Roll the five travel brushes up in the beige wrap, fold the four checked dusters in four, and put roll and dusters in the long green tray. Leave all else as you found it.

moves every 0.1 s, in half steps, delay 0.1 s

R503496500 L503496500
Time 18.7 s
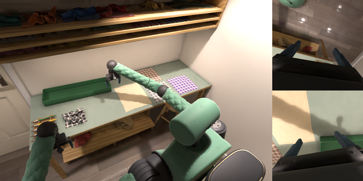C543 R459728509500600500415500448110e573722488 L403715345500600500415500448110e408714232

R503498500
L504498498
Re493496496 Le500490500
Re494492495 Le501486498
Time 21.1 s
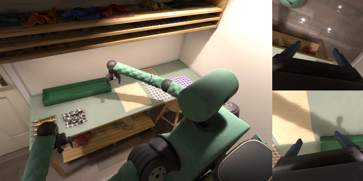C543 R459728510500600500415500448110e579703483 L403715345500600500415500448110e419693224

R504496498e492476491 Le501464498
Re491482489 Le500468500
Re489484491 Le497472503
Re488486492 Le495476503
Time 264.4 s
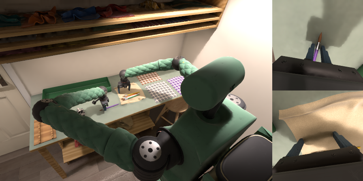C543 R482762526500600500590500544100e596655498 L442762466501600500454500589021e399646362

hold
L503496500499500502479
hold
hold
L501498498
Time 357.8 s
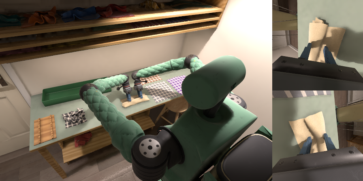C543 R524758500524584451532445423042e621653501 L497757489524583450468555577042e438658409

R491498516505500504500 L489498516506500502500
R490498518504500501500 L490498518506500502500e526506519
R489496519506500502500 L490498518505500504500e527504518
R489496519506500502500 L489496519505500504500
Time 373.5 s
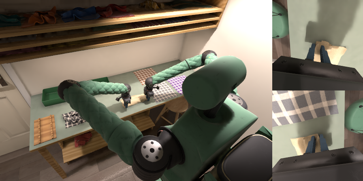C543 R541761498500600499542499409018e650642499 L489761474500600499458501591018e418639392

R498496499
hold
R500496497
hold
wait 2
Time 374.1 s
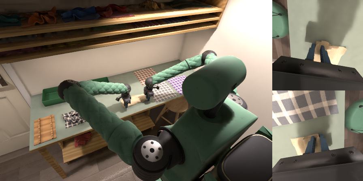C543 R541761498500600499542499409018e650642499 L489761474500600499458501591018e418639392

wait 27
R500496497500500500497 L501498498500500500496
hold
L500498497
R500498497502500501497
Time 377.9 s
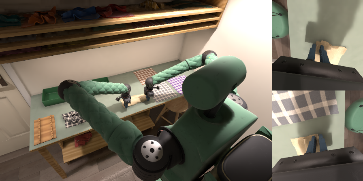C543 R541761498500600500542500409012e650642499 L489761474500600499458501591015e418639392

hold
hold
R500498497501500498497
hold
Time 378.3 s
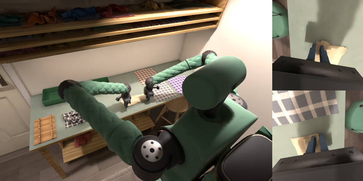C543 R540761498500600500542500409015e650642499 L489761474500600499458501591015e418639392

R500496497500500500509
hold
hold
hold
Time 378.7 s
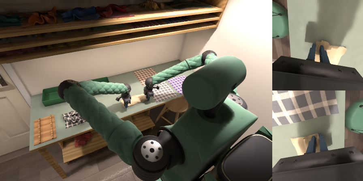C543 R541761498500600500542500409014e650642499 L489761474500600499458501591015e418639392

hold
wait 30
R501498498500500500496 L500498497502500501496
hold
R500496497
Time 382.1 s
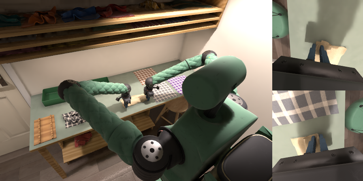C543 R541761498500600500542500409014e650642499 L489761474500600500458500591015e418639392

hold
R500496497500500500497 L498498499500500500497
hold
hold
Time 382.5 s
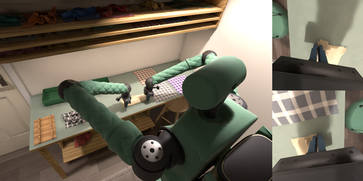C543 R541761498500600500542500409007e650642499 L489761474500600500458500591006e419639392

R500498497501500498497 L500498497501500498497
hold
R500498497500500500500 L500498497500500500504
hold
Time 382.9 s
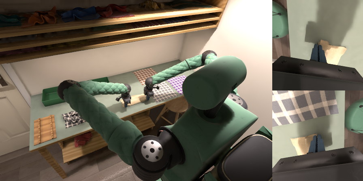C543 R541761498500600500542500409003e650642499 L489761474500600500458500591002e418639392

hold
R500498497500500500509
hold
hold
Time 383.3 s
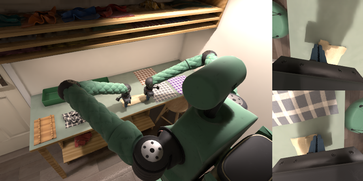C543 R541761498500600499542500409003e650642499 L489761474500600500458500591003e418639392

hold
hold
R501490498 L497492497
R501484498 L497484497
R500480500498500499500 L500480497498500499500
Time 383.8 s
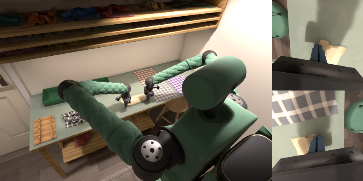C543 R541760498500600499542500409003e651642499 L489760474500600500458500591003e418639392

R498480499 L500482497497500497500
R499482502497500497500 L496482502496500499500
R496484505494500498500 L495482506494500498500
R493484508494500498500 L496484507494500498500e509506511
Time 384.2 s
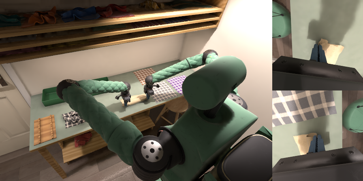C543 R541757499501600497542497409003e651641499 L489756474501600497458503591003e418638391

R493484508495500496500 L495486509494500498500e511506512
R495486509494500495500e476502506 L495486509494500498500e511510512
R495488509493500496500e475502505 L493488508493500496500e508514509
R492484509493500496500 L492488509493500496500
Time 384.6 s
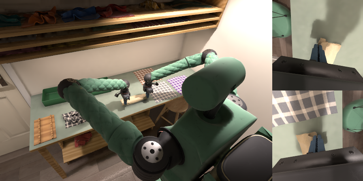C543 R539755501504600492542491410003e649640499 L488754477503600492458508590003e419637392

R493488508494500498500 L495490509495500496500
R495492509494500498500 L492492509494500498500
R494492510493500496500 L494490510493500496500
R492494512493500496500 L494494510493500496500
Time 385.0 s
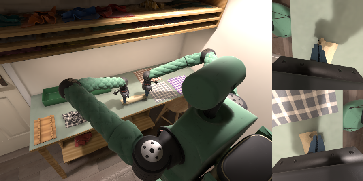C543 R538753504506599487542486410003e648639500 L486752479506599487458514590003e419638393

R492494512493500496500 L494496510493500496500
R494496510494500495500 L492496512493500496500
R494496510494500495500 L492496512493500496500
R492496512493500496500 L492498512494500498500
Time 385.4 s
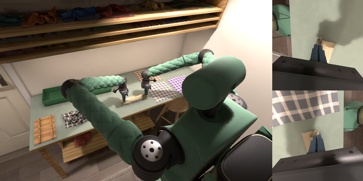C543 R537752507509598481541479411003e644640500 L485752483509598481459521589003e421640395

R492498512493500496500 L491498511494500498500
R494498510493500496500 L494496510493500496500
R496496507494500498500 L495496506493498496500
R497496503 L499498502e517512517
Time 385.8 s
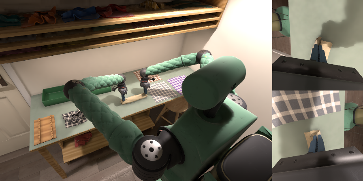C543 R535752510512596475541473413003e641642501 L483752486511596476459527587003e423643397

Le514512515
hold
hold
hold
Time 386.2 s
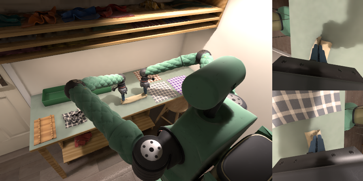C543 R535752510512596475541472413003e640642501 L483752486512596475459528587003e424643398

hold
hold
R500496497
hold
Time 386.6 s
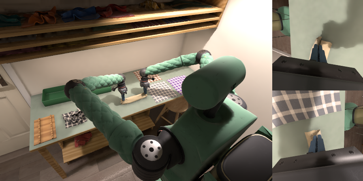C543 R535752510512596475541472413003e640642501 L483752486512596475459528587003e424643398

hold
hold
hold
hold
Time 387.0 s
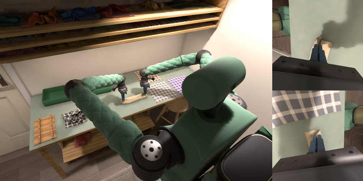C543 R535752510512596475541472413003e640642501 L483752486512596475459528587003e424643398

hold
hold
hold
hold
hold
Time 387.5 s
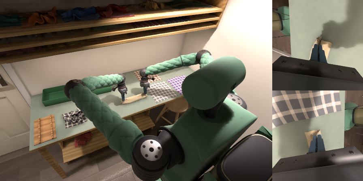C543 R535752510512596475541472413003e640642501 L483752486512596475459528587003e424643398

hold
hold
hold
hold
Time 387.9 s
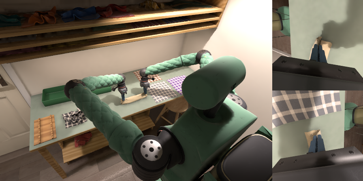C543 R535752510512596475541472413003e640642501 L483752486512596475459528587003e424643398

hold
hold
hold
hold
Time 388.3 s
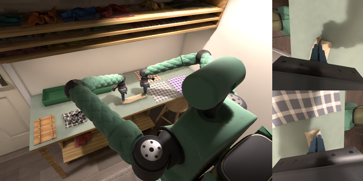C543 R535752510512596475541472413003e640642501 L483752486512596475459528587003e424643398

hold
hold
R499496502497500497500 L496496502498500499500
R495498506495500496500 L495498506495500496500
R492498509495500496500e466512503 L494500510495500496500
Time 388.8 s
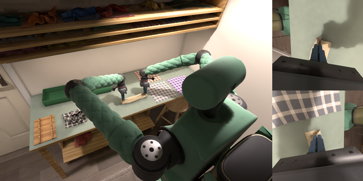C543 R535752511513596473540471413003e640642501 L483752486513596474459529587003e424643398

R492500512494500498500e463512503 L492500512494500498500
R492498512494500498500 L491498511494500498500
R494498513495500496500 L492498512494500498500
R494498510495500496500 L492498512494500498500
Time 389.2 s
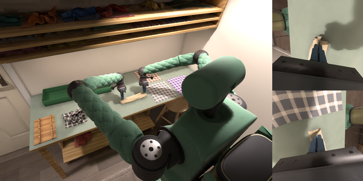C543 R533753514515594469540466415003e636643501 L481753489515594470460534585003e426646400

R492500512494500498500 L492500512494500498500
R494500510494500498500 L494500510495500496500
R494500510494500498500 L494500510495500496500
R494500510495500496500 L494500510494500498500
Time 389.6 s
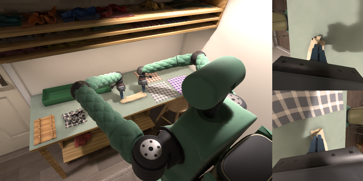C543 R532754517517592465539461417003e632645501 L480753493517592465461539583003e429649402

R494502510495500496500 L494502510494502498500e533526526
R494504510494500498500 L492504509494500498500e533528526
R495504509494500498500 L492504509494500498500e535530527
R493504508495500496500 L495504509494500498500e536528526
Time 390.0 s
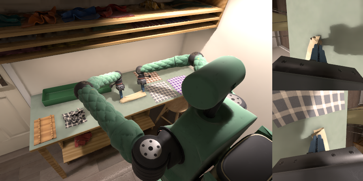C543 R530755520518590461538457418003e628647502 L478754495519590461462543582003e432651405

R492504509495500496500 L495504509494500498500
R494504510495500496500 L492506509497500497500
R494506510497500497500 L492506509498500499500
R494506510498500499500 L493506508498500499500
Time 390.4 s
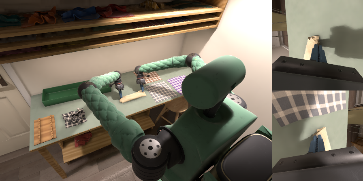C543 R529757523521588457537452420003e623650501 L477757498521588457463548580003e436654408

R495508509498500499500 L495508509497500500500
R495506509497500500500 L493508508497500500500
R495506506497500500500 L495506506498500499500
R497502503498500499500 L497502503498500499500
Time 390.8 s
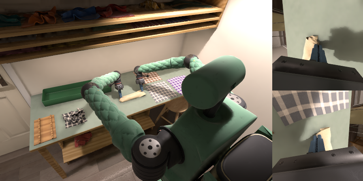C543 R528759525521587455537450421003e620653501 L476759501522587455463550579003e440658410

hold
hold
hold
hold
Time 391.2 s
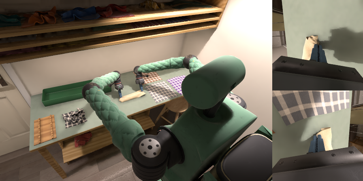C543 R527759526522586455536450422003e619654501 L476759501522586455463550578003e441659411

hold
hold
hold
hold
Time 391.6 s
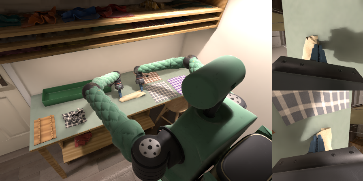C543 R527759526522586454536450422003e619654501 L476759501522586455463550578003e441659411

hold
R501496496503500500514 L498496496503500500505
R501496496506500502507 L500496494506500502507
R501496496506500502500 L500496494506500502500
R501496496506500502509 L502496494506500502504
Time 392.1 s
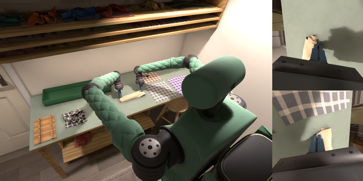C543 R527759525521587456537451421005e620653501 L475759501521588457463548579010e440658410

R500496497506500502500e486504498 L501496496506500502500
R501494498506500502505e489500498 L498494496506500502500
R504492501509500505500 L493492496507500504500
R510490506510500506500 L488490495510500506504
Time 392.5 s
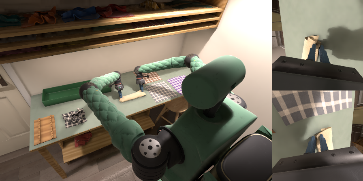C543 R528759525520589460538455419015e621651501 L476759500520590460462544581014e437656409

R516486511512500505500 L481486492510500506500e494490495
R520482514512500505508 L472482489513500506503
R521474515516500509500 L462476489519500508500
R520468517524498512508 L458470485522500511505
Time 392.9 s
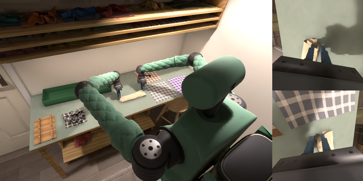C543 R531757528516593468539464415023e628648502 L471757499516594468460535585021e432651405

R521460518528498513500e541470498 L449458480525498514500
R521450518528498513507e541466498 L446452477528498513504
R517452517528498513500e541476495 L449452480530498515500
R515460516528500513500e532482496 L453460484528498513500
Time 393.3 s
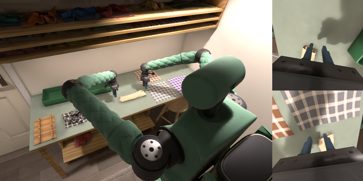C543 R536749532507599487543485411038e641639501 L461749496507599487457515589030e420640393

R508476509516500509500 L474476491516500509500
R502492501 L493492496
L498500499500500500500
L498498499
